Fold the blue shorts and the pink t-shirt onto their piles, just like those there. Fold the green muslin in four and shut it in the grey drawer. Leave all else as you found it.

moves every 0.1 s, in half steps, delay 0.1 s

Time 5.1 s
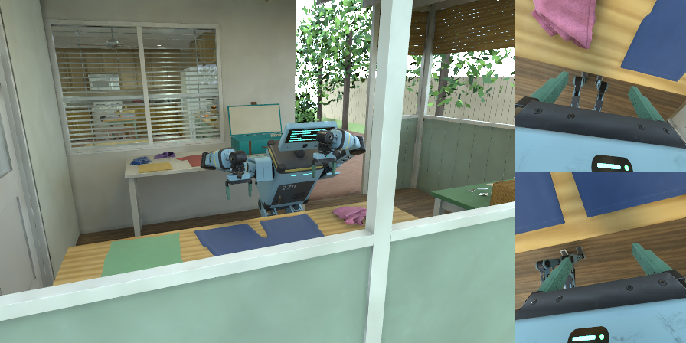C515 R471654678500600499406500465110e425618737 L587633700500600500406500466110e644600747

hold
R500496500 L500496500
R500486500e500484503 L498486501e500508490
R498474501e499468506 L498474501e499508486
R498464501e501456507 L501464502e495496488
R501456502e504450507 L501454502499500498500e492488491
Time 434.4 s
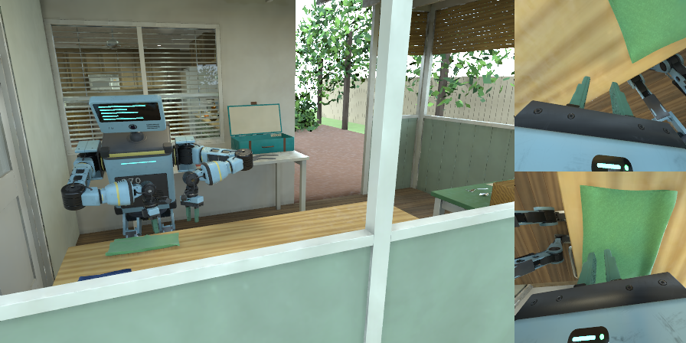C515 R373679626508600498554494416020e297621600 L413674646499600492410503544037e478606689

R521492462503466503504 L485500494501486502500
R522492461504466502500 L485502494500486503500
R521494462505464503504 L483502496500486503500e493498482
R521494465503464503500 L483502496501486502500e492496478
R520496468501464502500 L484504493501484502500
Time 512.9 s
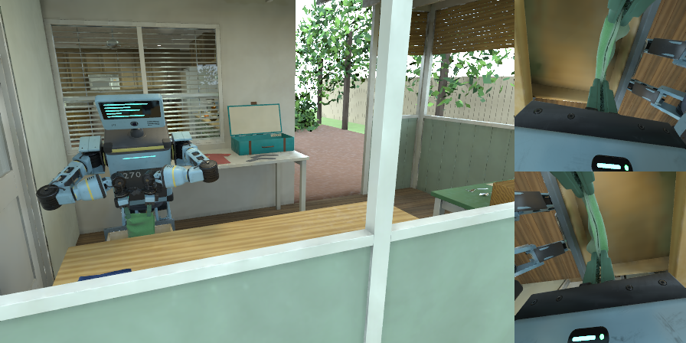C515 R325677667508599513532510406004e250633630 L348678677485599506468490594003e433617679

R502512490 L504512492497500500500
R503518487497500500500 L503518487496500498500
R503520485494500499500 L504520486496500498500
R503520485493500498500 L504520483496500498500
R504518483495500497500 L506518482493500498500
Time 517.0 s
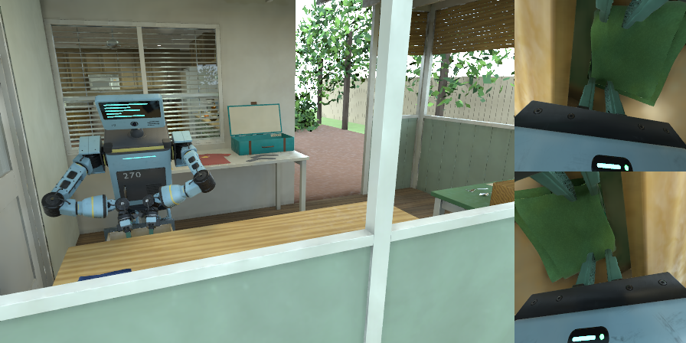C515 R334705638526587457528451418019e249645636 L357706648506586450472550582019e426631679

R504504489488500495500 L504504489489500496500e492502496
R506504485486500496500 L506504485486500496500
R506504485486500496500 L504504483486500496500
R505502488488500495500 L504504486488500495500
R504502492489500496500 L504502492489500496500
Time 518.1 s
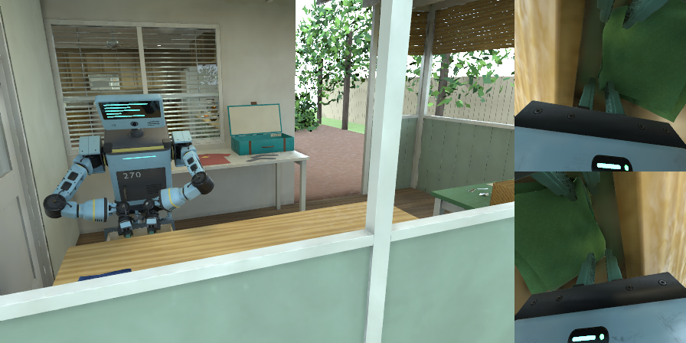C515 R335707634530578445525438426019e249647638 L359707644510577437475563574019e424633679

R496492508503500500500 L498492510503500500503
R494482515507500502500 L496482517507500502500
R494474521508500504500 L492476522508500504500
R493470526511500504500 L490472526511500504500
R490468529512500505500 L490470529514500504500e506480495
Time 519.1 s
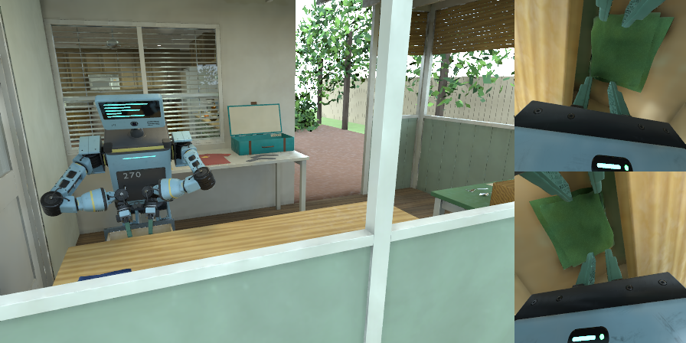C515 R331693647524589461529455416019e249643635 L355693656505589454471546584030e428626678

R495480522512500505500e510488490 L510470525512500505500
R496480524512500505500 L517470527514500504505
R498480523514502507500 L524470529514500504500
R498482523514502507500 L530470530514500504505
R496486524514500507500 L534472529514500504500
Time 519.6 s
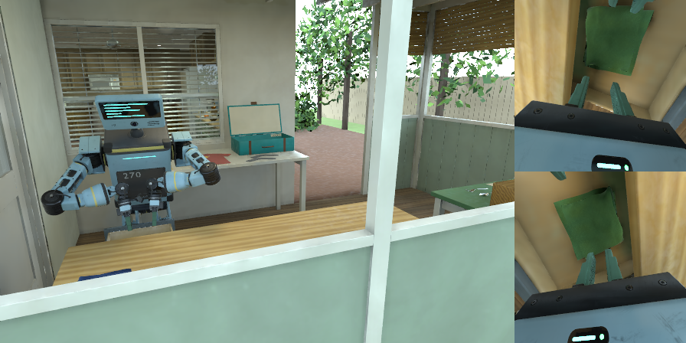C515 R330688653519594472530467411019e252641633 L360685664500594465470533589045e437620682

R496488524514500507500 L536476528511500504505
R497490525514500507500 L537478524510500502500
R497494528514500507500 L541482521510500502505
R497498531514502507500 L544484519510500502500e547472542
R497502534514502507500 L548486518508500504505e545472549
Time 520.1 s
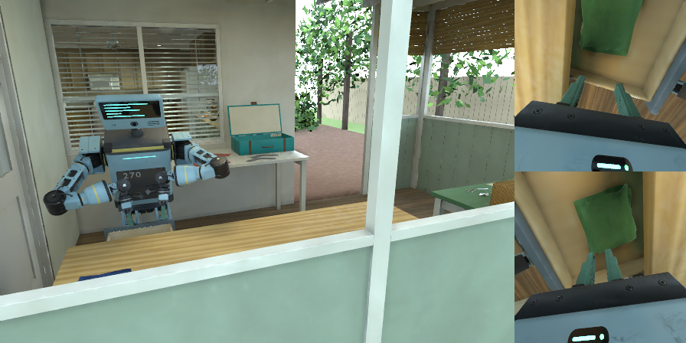C515 R329685661512598484531481407019e256641633 L371679671497597475469523592055e449614692

R498504538515500509500 L555486517507500502500
R499504542515500509500 L562488516508500501505
R498504545515500509500 L567488515507500502500
R498506545515500509500 L568490514507500502505
R500506544514500507500e521510503 L568492514507500502500
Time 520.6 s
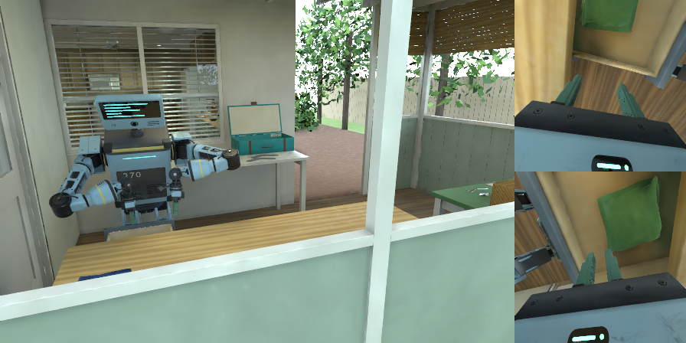C515 R329687672505600498532497405019e262646634 L389676675495598481468516593070e463607712

R499504542514500507500e520500499 L564492512507498502505
R499504540514500507500e520502502 L560492510506498501500
R498504535511500507500e517508504 L553494508504500502505
R498504530508500504500e514506501 L543496509
R499502521507500502500e510498497 L533496506503500500500
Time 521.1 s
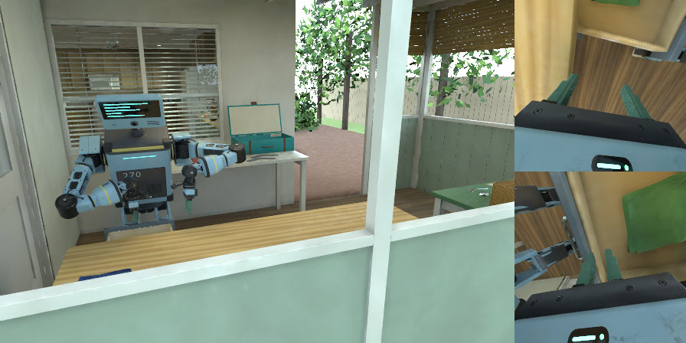C515 R329688683499600509532509406019e267647635 L404674678493599485468512594080e469604731

R499500511e507496496 L518498503
R500500503501500502500
L500500500
hold
R500500500
R497502513503500500500
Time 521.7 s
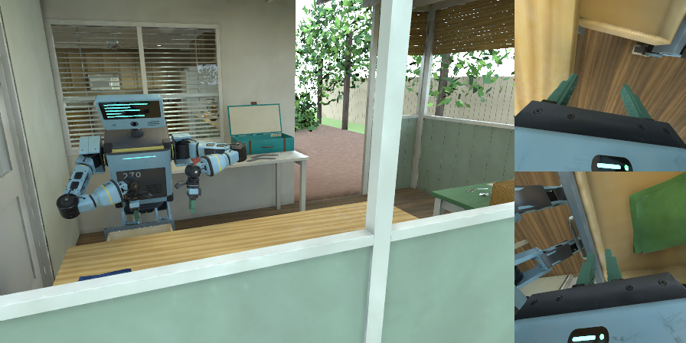C515 R328688684498599511532511406019e268646634 L406673678493599486468511594080e469604734

R495504525504500502503
R492506538504500502500
R491506546504500502500
R491508549505498503500e524508507
R490510544505500503500e526494500
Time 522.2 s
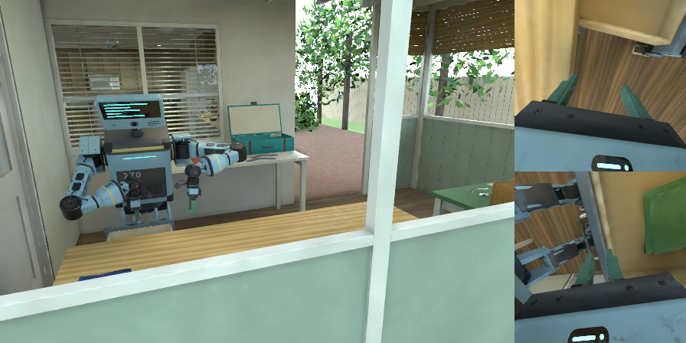C515 R327689693496599514532515406022e272650637 L406673678493599486468511594080e469604734

R492510538503500503500e520500502
R494510528501500502500e513510510
R495514519e505514509
R496518514500500500500
R496524511496500498500
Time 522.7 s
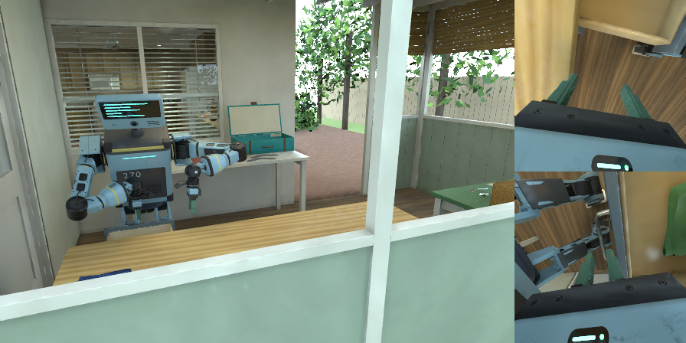C515 R325693701495599516532517407022e275652639 L406673678493599487468511594080e469604734

R498528507493500498500
R499530506493500498500
R498530504492500496500
R498530504492500496500
R501528502493500498500
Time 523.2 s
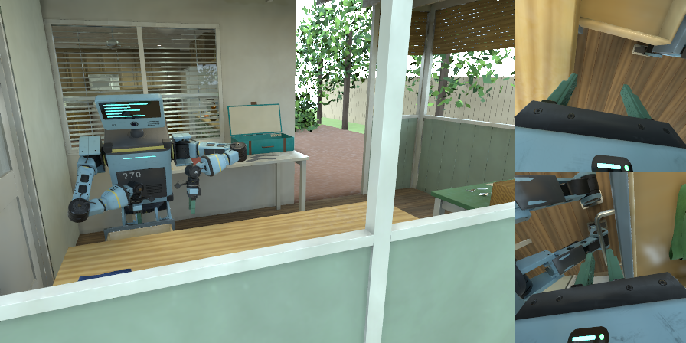C515 R324701703497600509532510406022e275656642 L406673678493599486468511594080e469604734

R500528500493500498500
R500528500495500497500
R502528499496500498500
R502528499494500499500
R500526500494500499500
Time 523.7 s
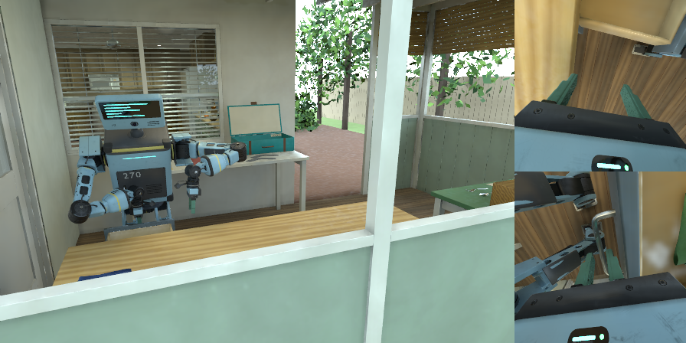C515 R324709703499600504532504405022e275658644 L406673678493599486468511594080e469604734

R500522500496500498500
R502516499497500497500
R500510500
R499506498
hold
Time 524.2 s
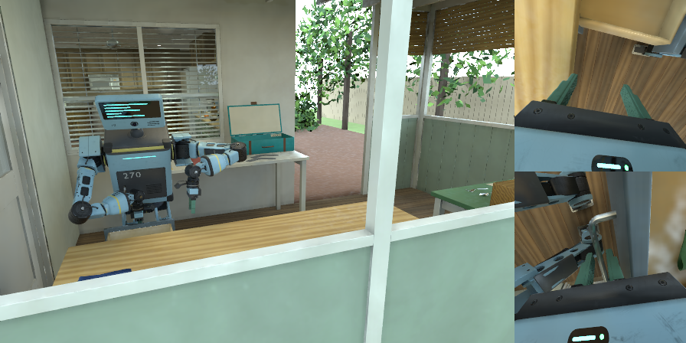C515 R324714703500600501532501405022e274659645 L406673678493599486468511594080e469604734

R500500500
R500500500498500501489
hold
R500500500500500500500
hold
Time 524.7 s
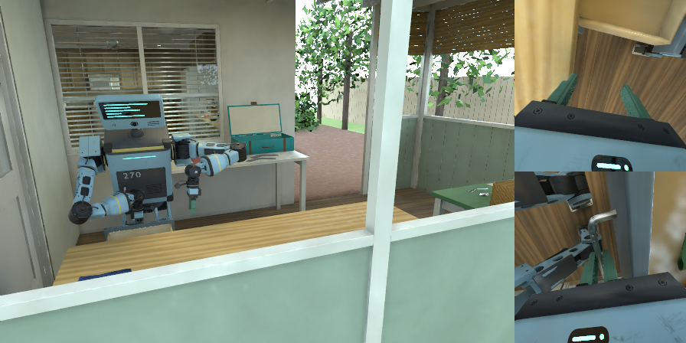C515 R324714703500600500532500405011e274659645 L406673678493599486468511594080e469604734

hold
R500500500500500500489
hold
hold
hold
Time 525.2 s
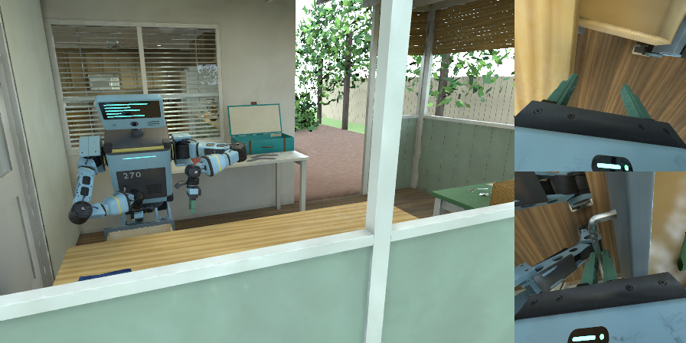C515 R324714703500600500533500406010e274659645 L406673678493599486468511594080e469604734

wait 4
R502500499499502498500
R503500495
R504500489496502498500
R506500485
R506500482493502498500
R508500481490502498500
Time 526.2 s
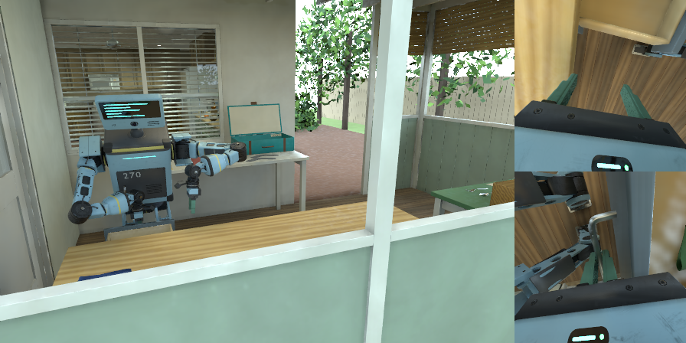C515 R325714701501600498533498406010e274659644 L406673678493599486468511594080e469604734

R508500478490502498500
R510500471490504498500e505488491
R512500464487504497500
R514500460486502496500
R514500457483502496500
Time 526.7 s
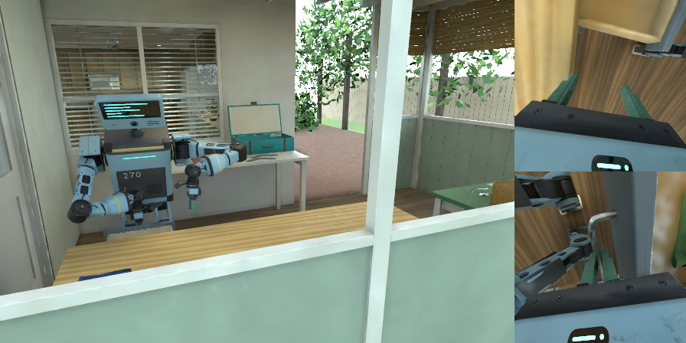C515 R327714694504599490533489406010e275656642 L406673678493599486468511594080e469604734

R514502455482504494500
R516502453482504494500
R516502453483504496500
R516500453483504496500
R516500453483504496500e507484489
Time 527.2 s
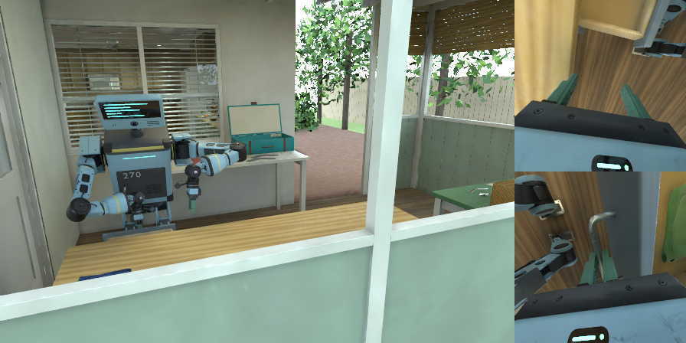C515 R331714683509596475532473409010e275653639 L406673678493599486468511594080e469604734

R514500455485504494500e507484489
R516500456485504494500
R516500456486504496500
R514500455486504496500
R514500455485504494500
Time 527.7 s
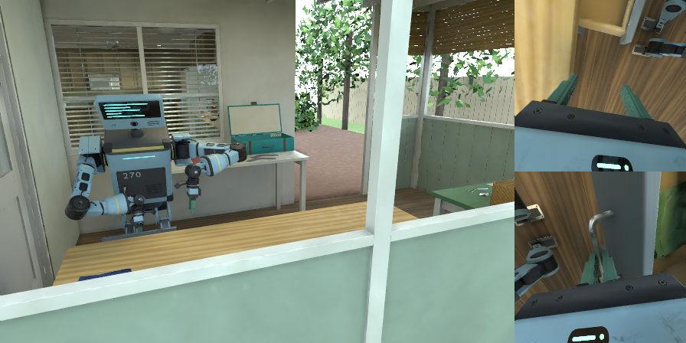C515 R335714671513592463531460413010e276649636 L406673678493599486468511594080e469604734

R514500457486502496500
R514500457486502496500
R514500457486504496500
R514500460489504496500e505488493
R512500464492504496500
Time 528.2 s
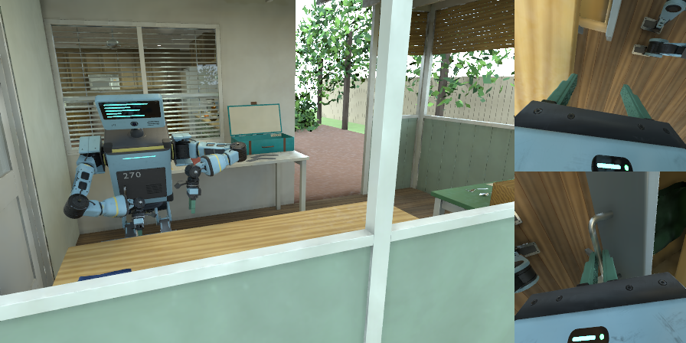C515 R339713659517586452529449419010e276646635 L406673678493599486468511594080e469604734

R511500466492504496500
R510500468492502496500
R510500468492502496500
R510500471492504496500
R508500472493504498500
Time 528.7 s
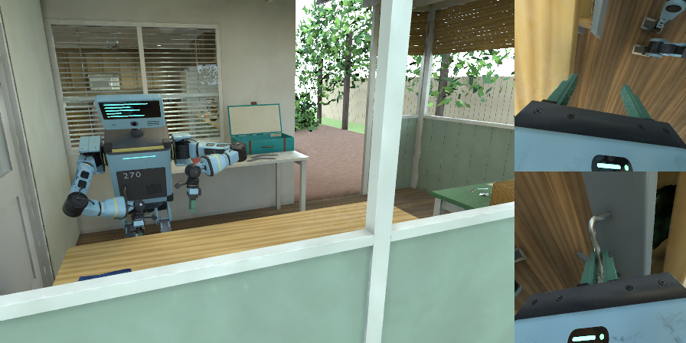C515 R342713651519582446527442423010e276644634 L406673678493599486468511594080e469604734

R507500474493502498500
R507500476
R506500479496502498500
R504500483e505492496
R504500486
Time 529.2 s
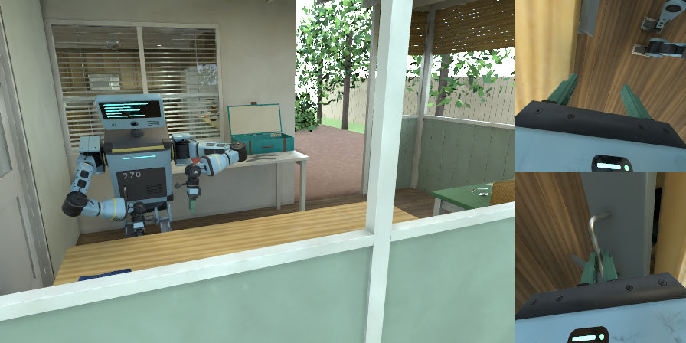C515 R344713645520579442527439426010e276642633 L406673678493599486468511594080e469604734

R504500486
R504500489
R502500490
R502500490
R502500490
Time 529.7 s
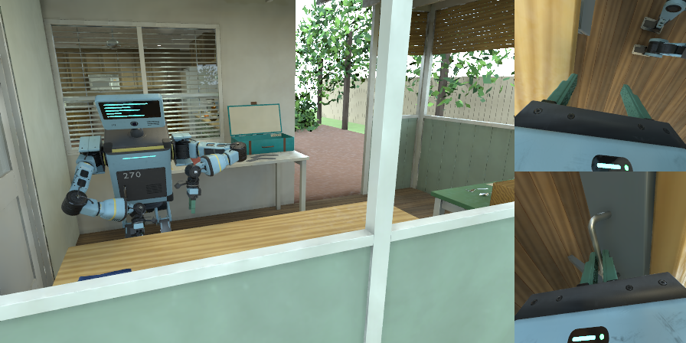C515 R345713642520579442527439426010e276641632 L406673678493599486468511594080e469604734

R502500493
hold
hold
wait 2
R500500497500504500510
R499500498500504500509
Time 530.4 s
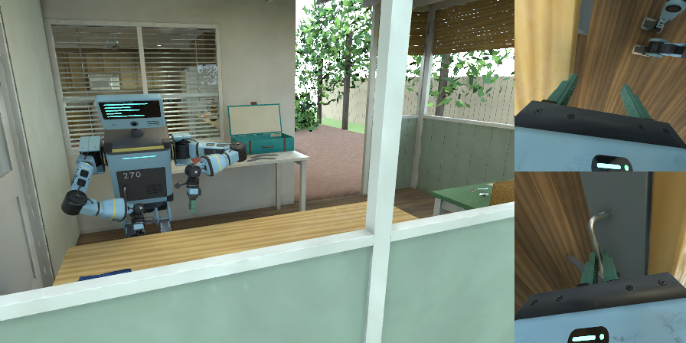C515 R345713641520579442526439426013e276641632 L406673678493599486468511594080e469604734

hold
R500502503
R500500503500500500509
R500500503
hold
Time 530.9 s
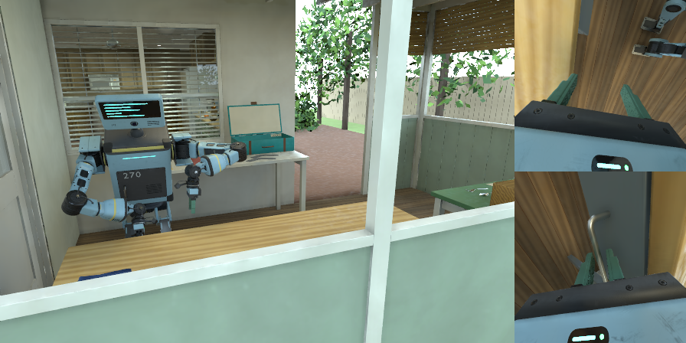C515 R345713641519579442525438425028e276641632 L406673678493599486468511594080e469604734

hold
R500500503
R498494507
R496486511500500500503
R494476515
R492470522
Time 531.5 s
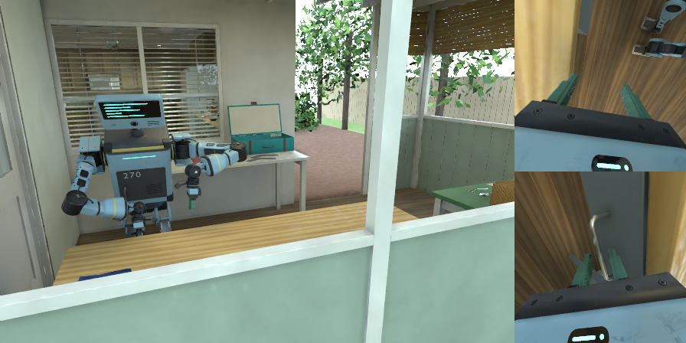C515 R345710644519579442525439425031e276641632 L406673678493599486468511594080e469604734

R491468523
R492468522500500500508e503490495
R491470520503500500500e502488493
R491472520507500502507
R487472519511500504500
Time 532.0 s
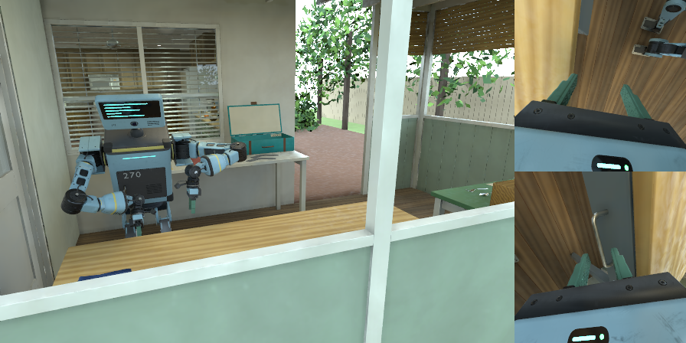C515 R342702650519580444526441424046e276639631 L406673678493599486468511594080e469604734

R484472518515498503507
R482472520519498505500
R480472519524500507507
R480472519525500505500
R478474518526498507507
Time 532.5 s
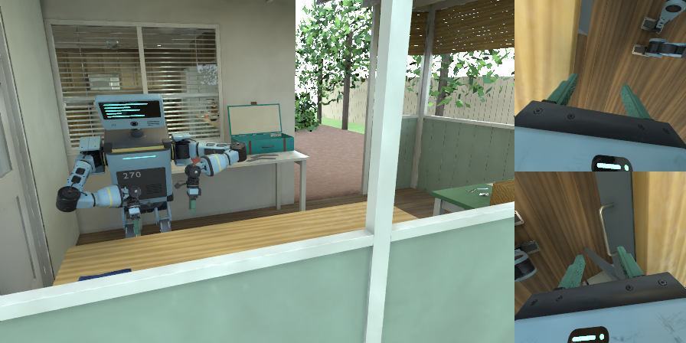C515 R337694655516591461529458414060e270634628 L406673678493599486468511594080e469604734

R478476518526498507500
R480476516525500505506e472476492
R481478515524498507500
R485480513521498506507
R486484511517500504500
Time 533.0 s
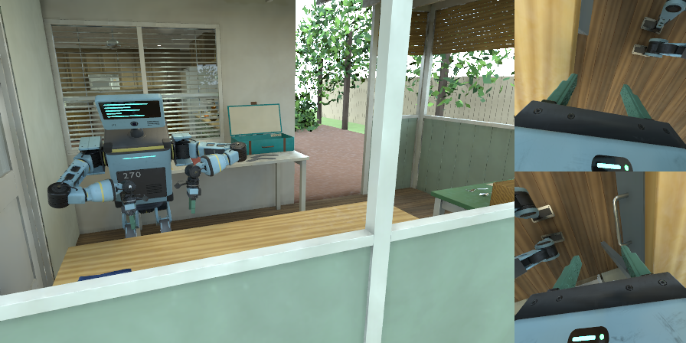C515 R332687660511598483532480407080e262629626 L406673678493599486468511594080e469604734

R489488509513500503500
R495494504507500502500
hold
hold
hold
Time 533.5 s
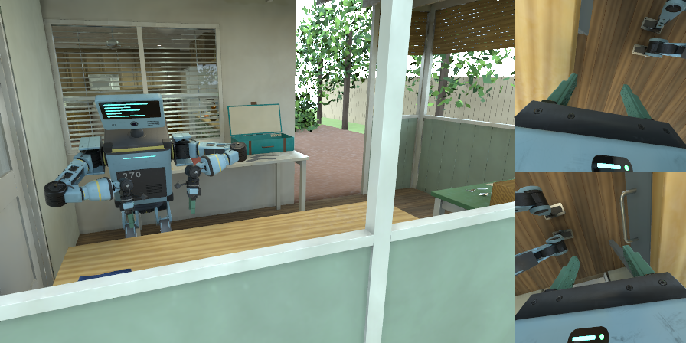C515 R330686661509599489532486406080e260628626 L406673678493599486468511594080e469604734

hold
hold
hold
hold
hold
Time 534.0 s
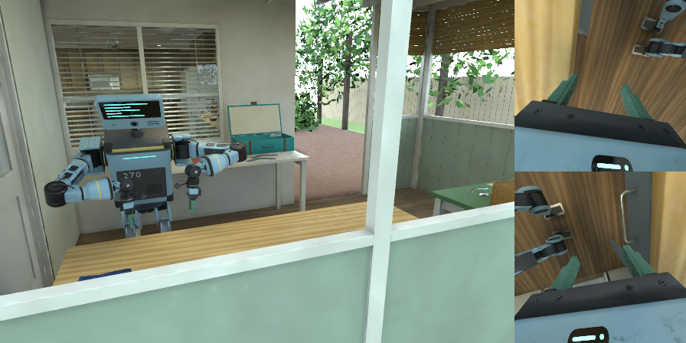C515 R330686661509599488532486406080e260628626 L406673678493599486468511594080e469604734

hold
hold
hold
hold
hold
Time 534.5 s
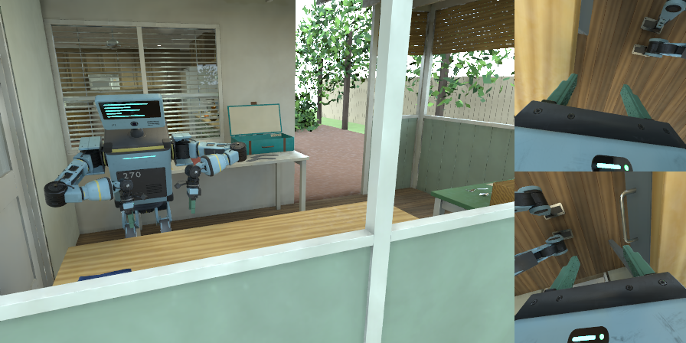C515 R330686661509599488532486406080e260628626 L406673678493599486468511594080e469604734

done
